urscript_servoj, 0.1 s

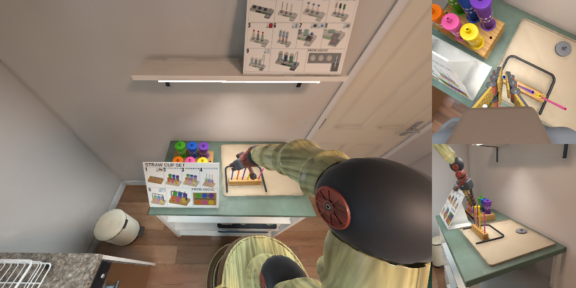R joints -4 -17 48 110 38 19 -60, 520 90 202, 39 22 -89, 51 -86 1, 6. Torso joints 276. Base. Camera 55 193 916, 67 0 -74, 1 -100 0
servoj([-0.0684, -0.3034, 0.8333, 1.9186, 0.6606, 0.3282, -1.0556])
rq_move(243)
set_torso([0.276])
set_base([0.000, 0.000, 0.0000])

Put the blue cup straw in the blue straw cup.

servoj([-0.0844, -0.2884, 0.6795, 1.9554, 0.4972, 0.4099, -0.8691])
rq_move(255)
set_base([0.000, 0.000, -0.0001])
